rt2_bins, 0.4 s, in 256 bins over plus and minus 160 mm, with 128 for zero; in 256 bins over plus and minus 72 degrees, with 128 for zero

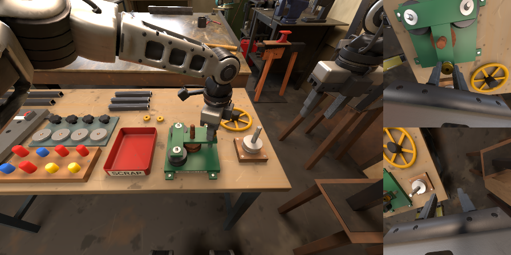R 420 -323 981, 0 0 -100, -10 -99 0, 50. L 437 -63 886, 0 0 -100, 93 -36 0, 27. Base. Head 0 46. Camera 121 0 1233, 70 0 -72, 0 -100 0

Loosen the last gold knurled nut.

0 128 128 128 128 128 128 139 129 128 128 128 129 106 167 128 128 128 128 128
